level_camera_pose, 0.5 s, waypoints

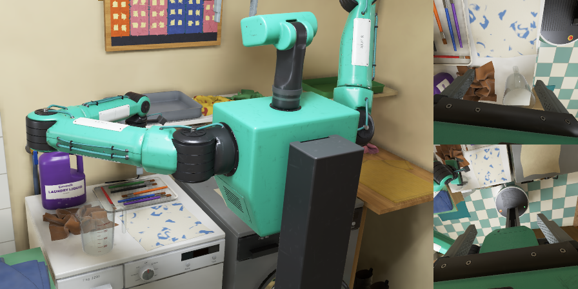R 66 237 1604, -4 100 -5, 88 6 47, 110. L -235 726 1588, 0 100 1, 31 1 -95, 110. Base. Camera 991, 2 38 93, 100 -5 0
R517559651496600495588506547110 L441682647500600501531501405110 B500500500

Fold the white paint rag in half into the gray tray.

R495571642465585460589543515110
